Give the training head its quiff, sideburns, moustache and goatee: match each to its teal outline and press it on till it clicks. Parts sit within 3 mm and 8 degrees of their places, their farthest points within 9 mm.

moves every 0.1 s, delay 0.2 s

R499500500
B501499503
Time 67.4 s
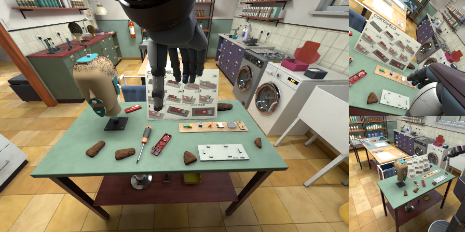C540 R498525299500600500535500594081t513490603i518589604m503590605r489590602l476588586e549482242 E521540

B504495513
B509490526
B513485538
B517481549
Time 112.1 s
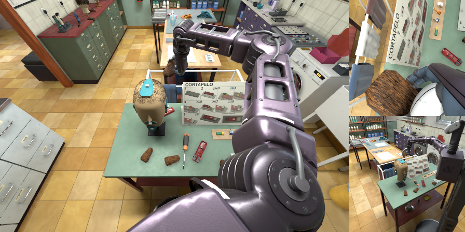C553 R497589393442561553557578473050t512507604i520570605m505568605r491536547l482535543e555541330 E465553

R494491495492516509500e497498501
R493491495492516509500e495497502
R492492495492516508500e494492501
R492491495492515508500
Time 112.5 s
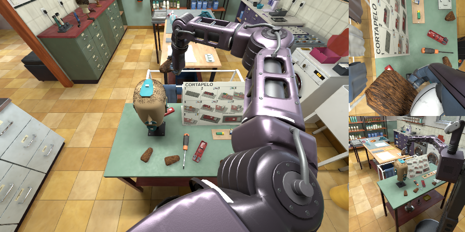C553 R495586392447561560538580453050t512507604i520570605m505568605r491536547l482535543e554539330 E465553

R491491495491515509500
R491491494491515509500
R491491494491516508500
R491491494491516508500
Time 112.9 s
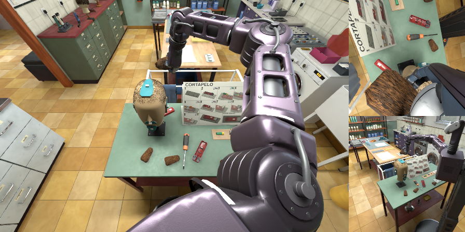C553 R492583391453562563517576437050t512507605i520570605m505568605r491536547l482535543e552537331 E465553

R491492494491514508500
R494494495494509505500
R497497497t501529494
hold
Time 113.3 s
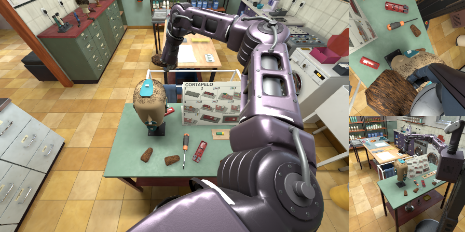C553 R489580389460566564495568427050t512507605i520570605m505568605r491536547l482535543e550536331 E465553

hold
hold
hold
hold
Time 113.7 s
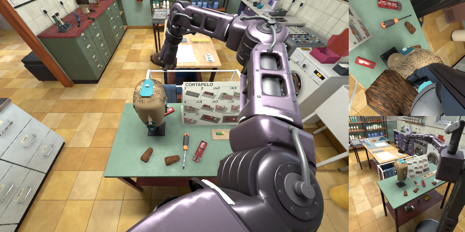C553 R488580389460566564493567426050t512507604i520570605m505569605r491536547l482535543e550536331 E465553

R500499497
hold
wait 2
R495496496496506503500
R491493494492512506500
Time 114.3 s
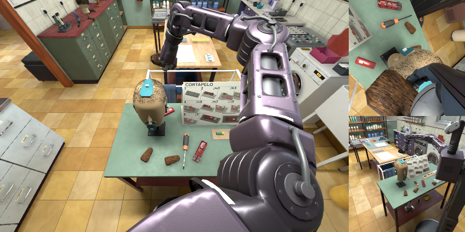C553 R488580389460566564493567426050t512507604i520570605m505569605r491536547l482535543e550536331 E465553

R488491493490515507500
R488491493489515507500
R488491493489515507500
R488492492489515507500
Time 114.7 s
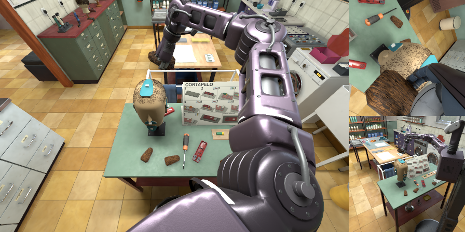C553 R484577387466571562473556421050t512507604i520570605m505569605r491536547l482535543e548536331 E465553

R487492492489515507500
R487492492489515506500
R486491492489515505500
R486491491488515505500
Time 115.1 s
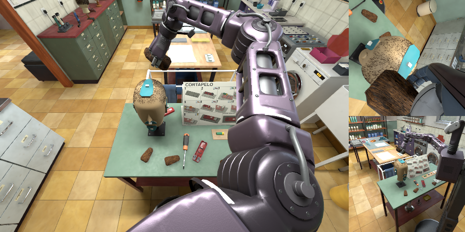C553 R480575384472578556452540422050t512507604i520570605m505569605r491536547l482535543e546535332 E465553

R486492491488516505500
R486493491488516505500
R486493491489515504500
R486493491488515504500
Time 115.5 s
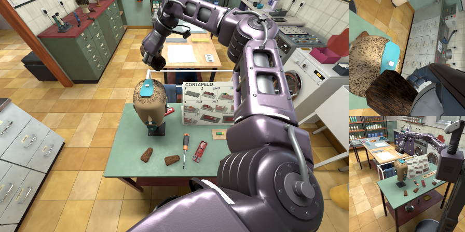C553 R474572381478585548433523429050t512507604i520570605m505569605r491536547l482535543e543535332 E465553

R486494491488515503500e494495500
R485494491488516503500e493493500
R485494491488516502500
R486494490488516502500
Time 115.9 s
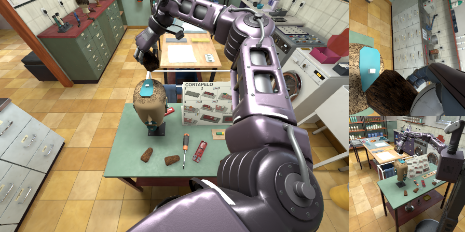C553 R469570378484592537418509443050t512507604i520570605m505569605r491536547l482535543e541532332 E465553

R486496490488515501500t503529495
R487496490488516500500
R487497491489516499500
R488498491489516499500
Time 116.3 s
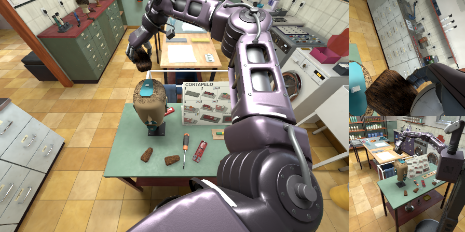C553 R464568374490597523408499462050t512507604i520570605m505569605r491536547l482535543e538531332 E465553

R489500491489516499500
R492501492489516498500
R495502493491514497500
R497502494492512497500
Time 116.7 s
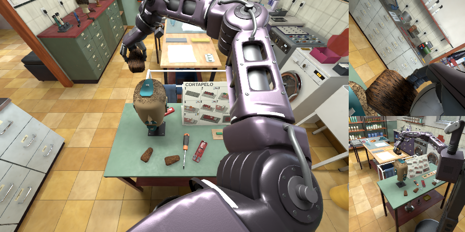C553 R460569371496599509401497484050t512507604i520570605m505569605r491536547l482535543e535529332 E465553

R499503495494509498500
R500502496496506499500
hold
R500500498
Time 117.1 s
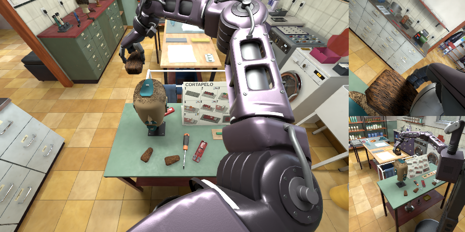C553 R459570370500600501400500498050t512507604i520570605m505569605r491536547l482535543e535528332 E465553

hold
hold
hold
R506505493500500499500
R512512489
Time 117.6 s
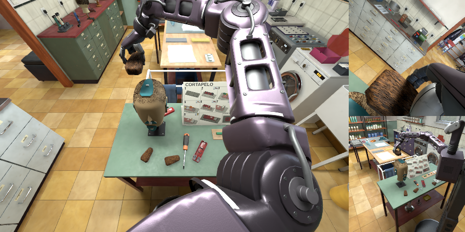C553 R459570370500600500400500499050t512507604i520570605m505569605r491536547l482535543e535528332 E465553

R517520486499500499500
R518526486499499499500
R514531488
R509531492
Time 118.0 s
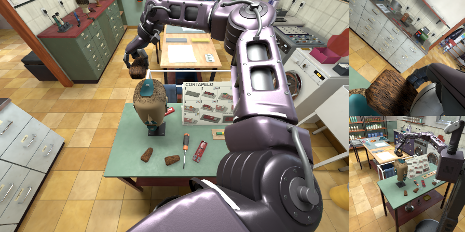C553 R464577366501600499400501499050t512507604i520570605m505569605r491536547l482535543e542530331 E465553

R504523495499500500500
R501513497
R500506498
R500505498
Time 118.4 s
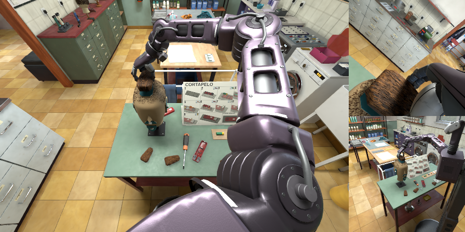C553 R468587363501600498400501498050t512507604i520570605m505569605r491536547l482535543e545534332 E465553

R500504498
R500503498
R499503498
R499502498
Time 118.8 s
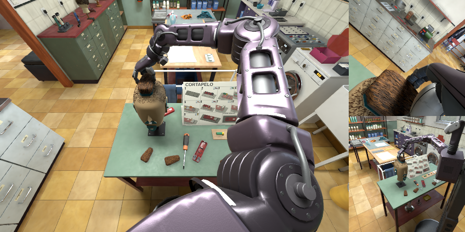C553 R468590363501600498400501498050t512507604i520570605m505569605r491536547l482535543e545535332 E465553

R500503498
hold
hold
Rt501529495m500487497
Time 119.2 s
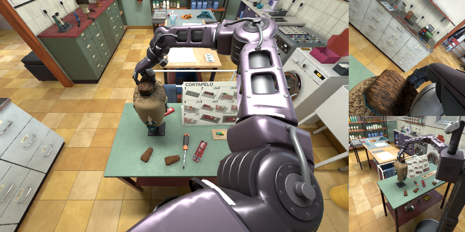C553 R468591363501600498400501498050t512507604i520570605m505569605r491536547l482535543e545536332 E465553

hold
hold
R500500499t503538490i498480497m500482495
R500501499t504541488i498479496m500481494
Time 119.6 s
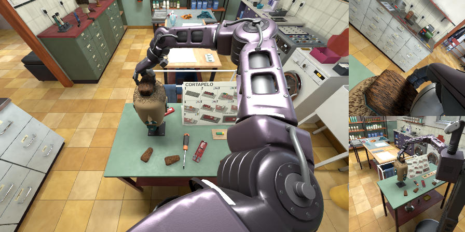C553 R468591363501600498400501498050t512507605i520570605m505569605r491536547l482535543e545536332 E465553

R500502498m500480494
R500502498
R500502499
R500503499
